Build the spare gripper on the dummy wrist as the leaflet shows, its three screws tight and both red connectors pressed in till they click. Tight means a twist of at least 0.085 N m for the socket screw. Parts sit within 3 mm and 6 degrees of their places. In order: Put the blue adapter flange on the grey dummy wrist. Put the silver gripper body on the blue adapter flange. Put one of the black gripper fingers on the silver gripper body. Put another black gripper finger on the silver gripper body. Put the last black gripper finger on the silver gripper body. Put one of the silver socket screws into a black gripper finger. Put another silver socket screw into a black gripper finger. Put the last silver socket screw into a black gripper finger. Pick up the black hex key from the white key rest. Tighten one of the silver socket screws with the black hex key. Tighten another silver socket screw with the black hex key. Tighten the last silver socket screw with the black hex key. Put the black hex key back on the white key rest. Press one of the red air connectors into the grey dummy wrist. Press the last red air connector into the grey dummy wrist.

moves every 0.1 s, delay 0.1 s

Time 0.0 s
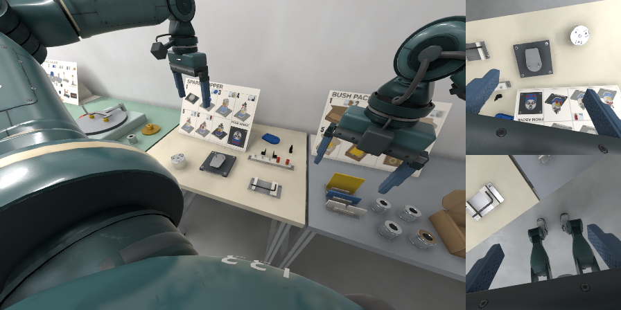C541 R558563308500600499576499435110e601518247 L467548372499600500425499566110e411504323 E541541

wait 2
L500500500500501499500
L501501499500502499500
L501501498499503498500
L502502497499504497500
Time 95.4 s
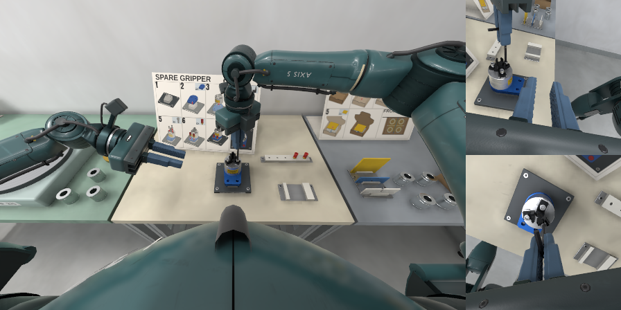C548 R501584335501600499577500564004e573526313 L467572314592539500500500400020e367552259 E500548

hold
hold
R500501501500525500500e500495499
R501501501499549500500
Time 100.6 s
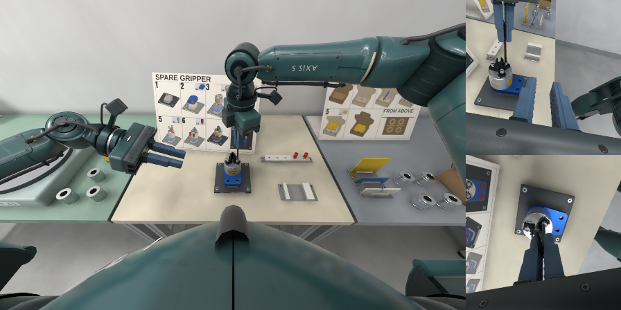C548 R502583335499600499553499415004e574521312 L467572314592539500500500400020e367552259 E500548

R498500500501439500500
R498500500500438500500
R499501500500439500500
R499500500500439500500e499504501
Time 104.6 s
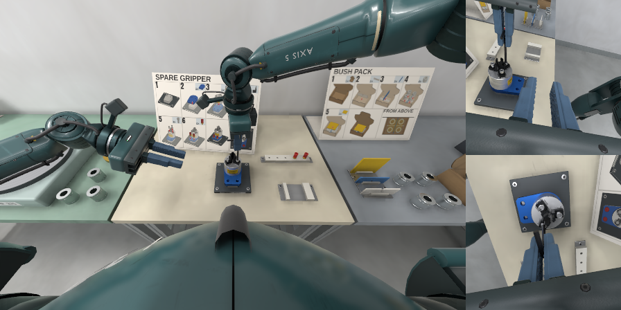C548 R501585335501600499491501600004e566504307 L467572314592539500500500400020e367552259 E500548

R500499500500497500500
R500498500500494500500
R500496500500494500500
R500496500500491500500
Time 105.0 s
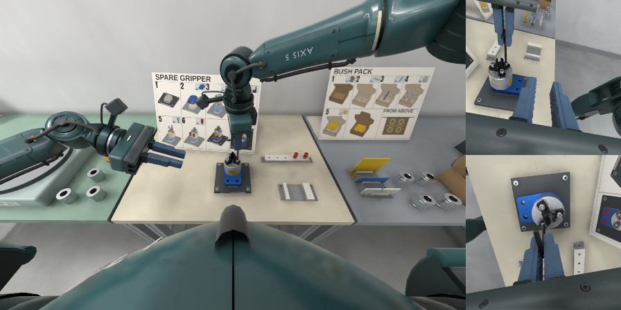C548 R501584335501600499486501599004e566504307 L467572314592539500500500400020e367552259 E500548

R500497499500473500500
R500499499500452500500
R501500499500441500500
R501501499500440500500
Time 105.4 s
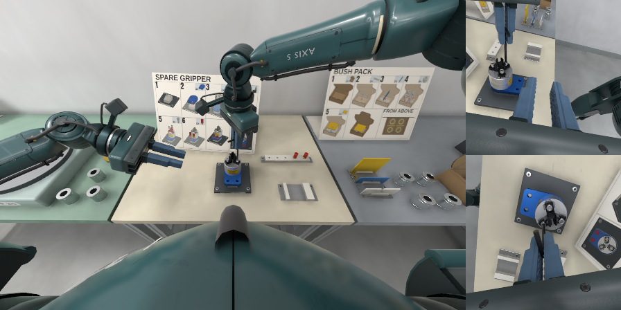C548 R501583334501600499441501581004e568506308 L467572314592539500500500400020e367552259 E500548

R501500499501440500500
R501500500501439500500e506509502
R502500500500439500500
R501500500500440500500
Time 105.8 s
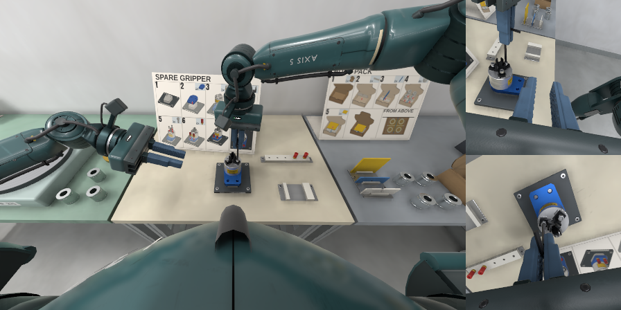C548 R502583334501600500400501507004e570511310 L467572314592539500500500400020e367552259 E500548

R501500501500440500500
R501500501500439500500
R501500501500439500500e504508502
R501500501500439501500
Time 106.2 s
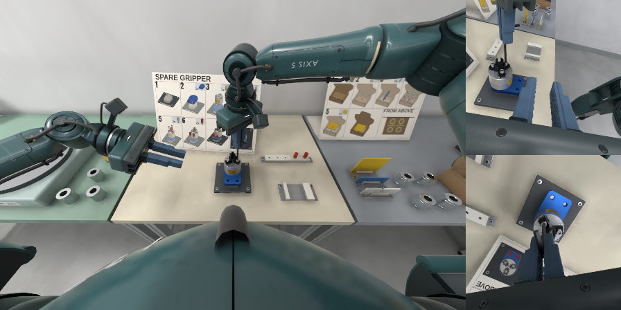C548 R502583334500600500431500428004e573516311 L467572314592539500500500400020e367552259 E500548

R501500501500439500500
R501501502500439500500
R500500502500439500500
R500500501500439500500e500506501
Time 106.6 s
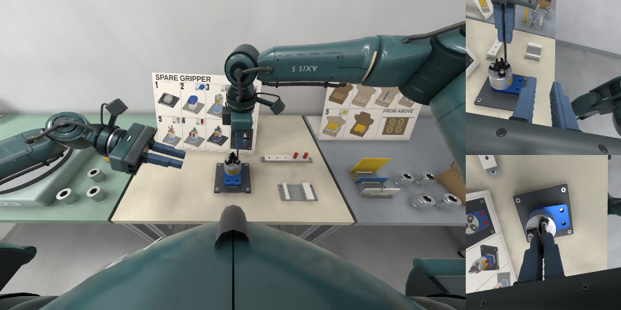C548 R502583335500600499512499401004e574520312 L467572314592539500500500400020e367552259 E500548

R499500501500439500500
R498500501500440500500
R498500501500439501500
R499501500500439501500
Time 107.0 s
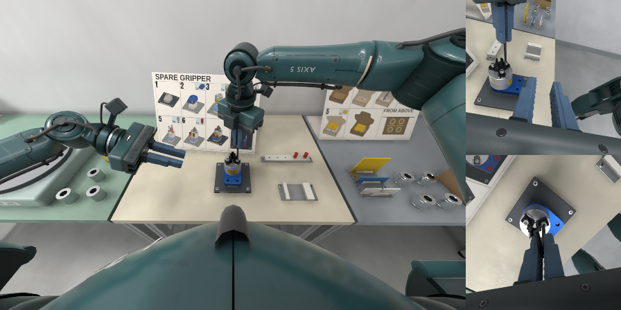C548 R502583335500600499584499446004e574523312 L467572314592539500500500400020e367552259 E500548

R500500500500439500500e499504501
R499500500500439500500
R498499500500439500500
R499500500500443500500
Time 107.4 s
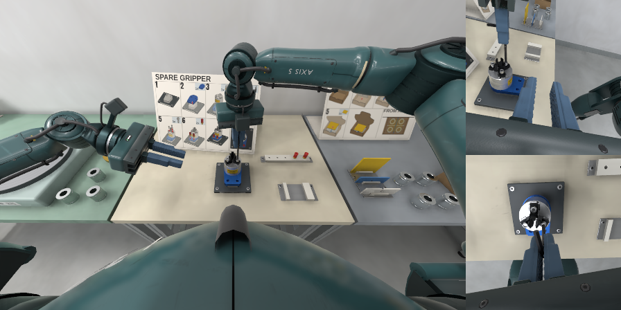C548 R501583335500600498595500530004e573525313 L467572314592539500500500400020e367552259 E500548

R500501500501464500500
R500502500501486500500
R500503500500498500500
R500504500500502500500
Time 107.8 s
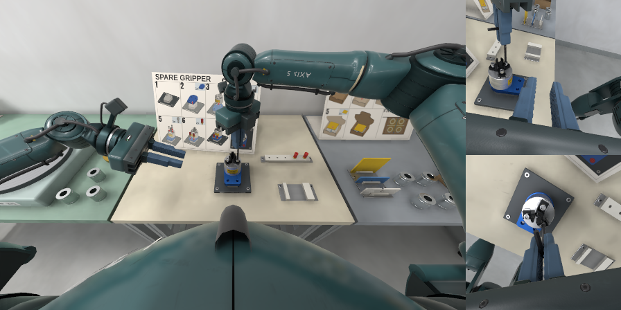C548 R501583335501600499574500568004e573527313 L467572314592539500500500400020e367552259 E500548

R500504500500505500500
R500504500500511500500
R500504500499530500500e502497499
R501504500499549500500e501495499
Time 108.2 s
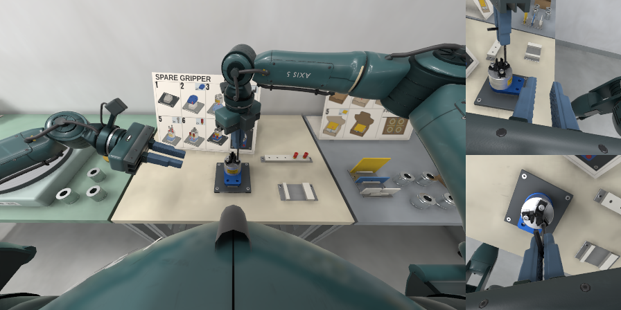C548 R501583336501600499581500558004e573527314 L467572314592539500500500400020e367552259 E500548

R501504500500560500500e501495499
R501504500500562500500e502497499
R501504500500562500500e502497499
R501504500500563501500e504495498
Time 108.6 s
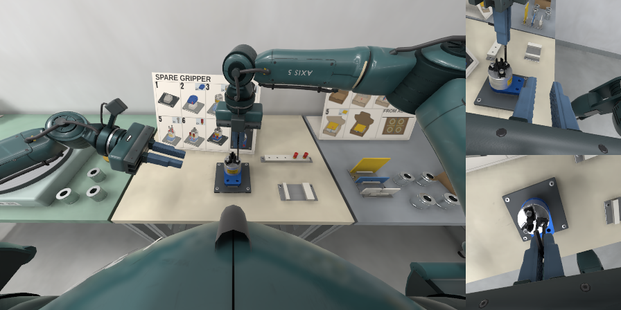C548 R502584336501600499598499479004e573525313 L467572314592539500500500400020e367552259 E500548

R501504500500563501500
R501504500500562500500
R501503499500561499500
R500501499500561499500
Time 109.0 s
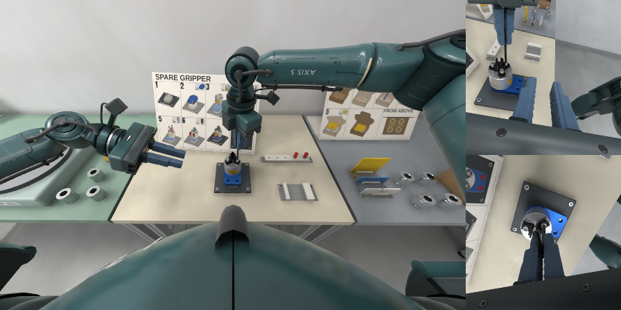C548 R502584335500600499545499411004e574523312 L467572314592539500500500400020e367552259 E500548

R500501499500561500500e499490498
R500501499500561500500
R499501499500561500500
R499501499500562499500
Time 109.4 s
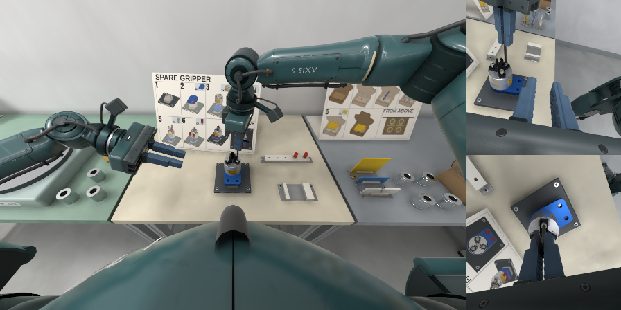C548 R502585335500600500460499408004e574519312 L467572314592539500500500400020e367552259 E500548

R499501499500562500500
R499501499500561500500e496490498
R499501500500561500500
R498501500500561499500
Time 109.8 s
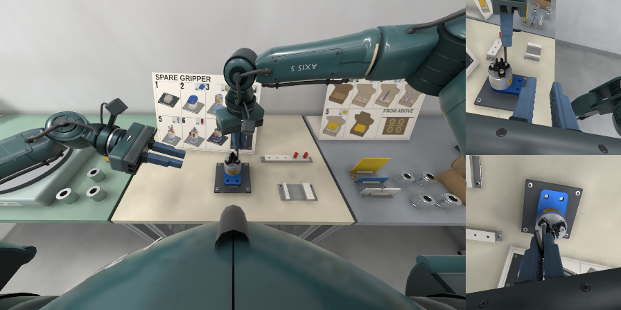C548 R502585334500600500404500473004e572516311 L467572314592539500500500400020e367552259 E500548

R498501500500561499500
R499501500500561500500e493487497
R499501501500561500500
R499501501500561500500
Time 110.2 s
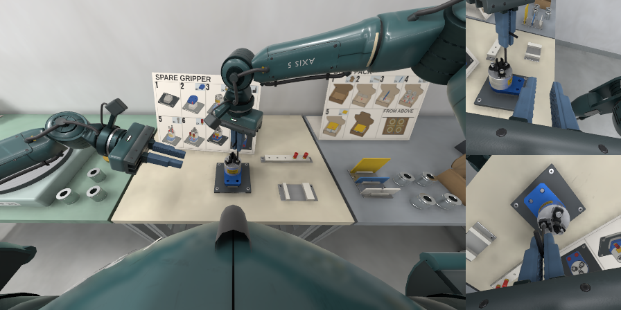C548 R501585334501600500418501557004e570511310 L467572314592539500500500400020e367552259 E500548

R499501501500561500500
R499501501500557500500
R500501501500536500500
R500501500500514500500
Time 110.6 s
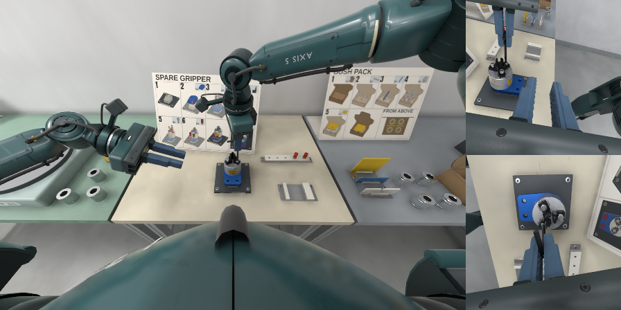C548 R501585335502600499486501599004e567507309 L467572314592539500500500400020e367552259 E500548

hold
hold
R500499500499496500500
R500498500499494500500
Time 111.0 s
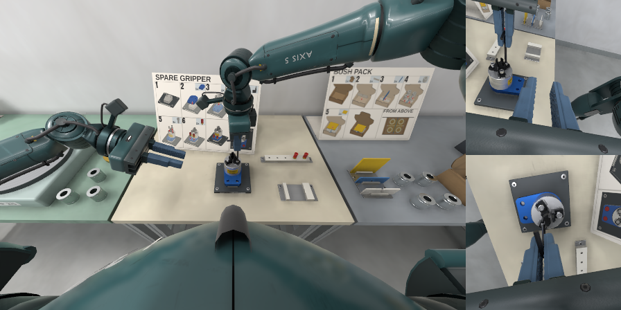C548 R501585335501600500492501600004e567506308 L467572314592539500500500400020e367552259 E500548

R500496500500494500500
R500495500500491500500
R500496499500472500500
R500499499500452500500
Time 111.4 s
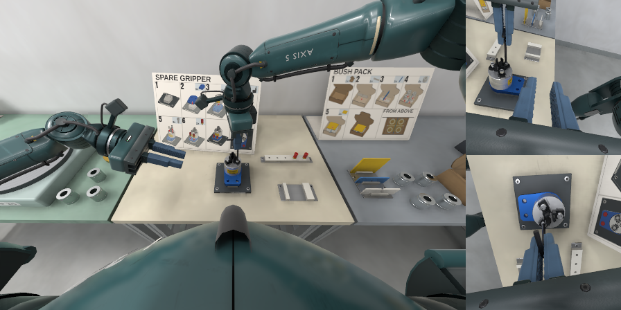C548 R501583335502600499478501597004e567506308 L467572314592539500500500400020e367552259 E500548

R501501499500441501500
R501501499500439500500e506510503
R501500500501439500500
R501500500501439500500
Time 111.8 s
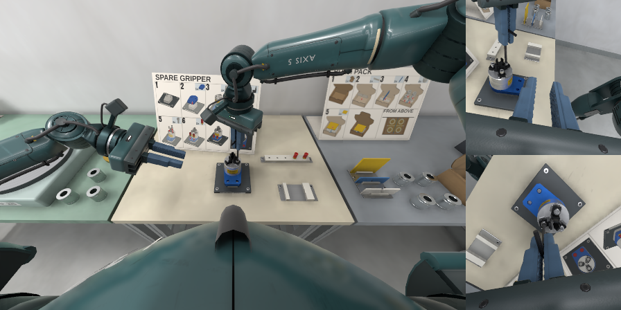C548 R501584334501600500413501549004e570511310 L467572314592539500500500400020e367552259 E500548

R502500500500439500500
R502500500500439500500 L500500500
R501500501500439500500
R501500501500439500500e504508501
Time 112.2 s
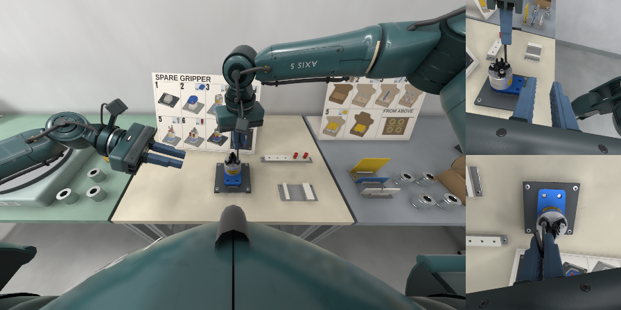C548 R502583334501600500403501475004e572515311 L467572314592539500500500400020e367552259 E500548

R501500501500439500500
R501500501500440500500
R501500501500440500500
R500500502500439501500
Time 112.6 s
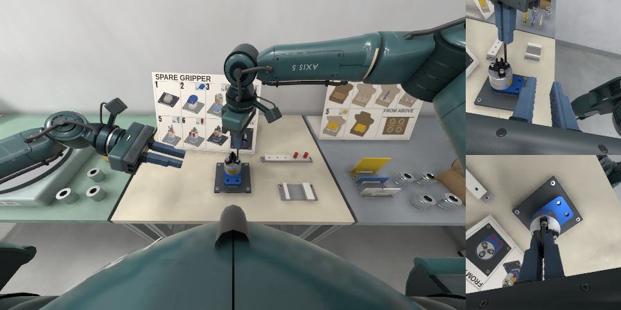C548 R502583335500600500468500405004e573519311 L467572314592539500500500400020e367552259 E500548

R500500502500439500500e502506501
R500501501500439500500
R499500501500439500500
R499500501500439500500
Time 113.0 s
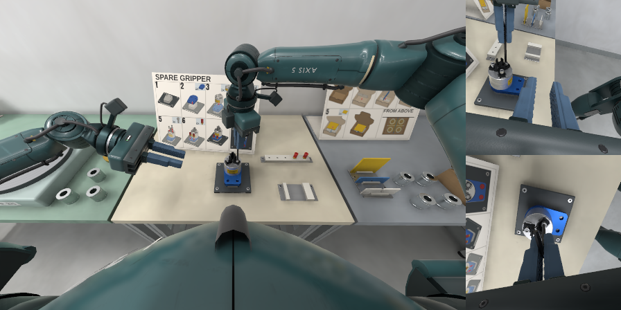C548 R502583335500600499543500410004e574522312 L467572314592539500500500400020e367552259 E500548

R499500501500439500500
R498500500500439500500
R498500500500439500500e498503501
R499500500500439500500
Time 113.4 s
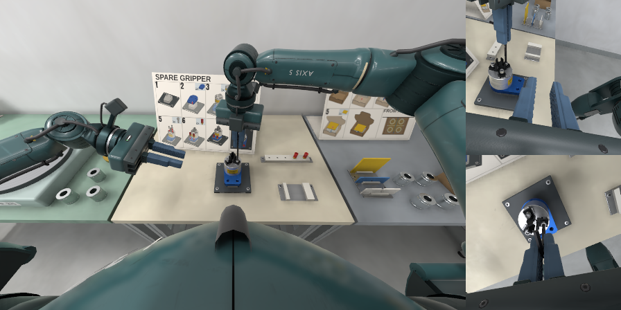C548 R502583335500600498599500487004e574526313 L467572314592539500500500400020e367552259 E500548

R499500500500439500500
R499501500500444500500
R499501500500463500500
R500502500
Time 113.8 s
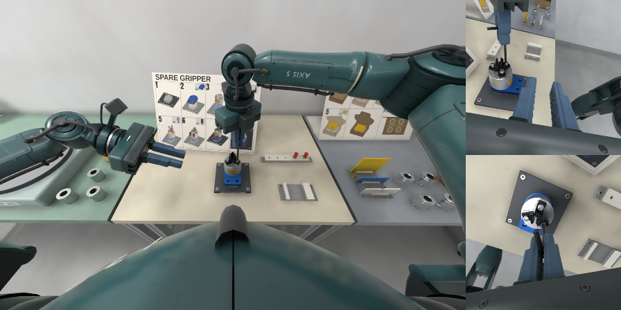C548 R501583335501600498577500564004e573528313 L467572314592539500500500400020e367552259 E500548

R500503500
R500503500500502500500
R500503500500505500500
R501503500500511500500
